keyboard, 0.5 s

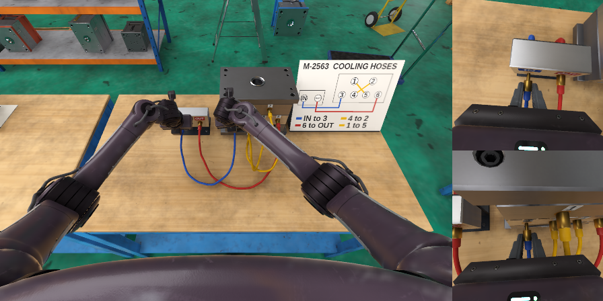R 34 638 545, 15 87 46, 99 -17 0, 17. L -180 652 545, 0 89 46, 100 0 0, 17. Base. Head 0 56. Camera 1569, 0 83 55, 100 0 0

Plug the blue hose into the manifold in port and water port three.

R> d1 w12 x17 L> d1 r1 w12 x17
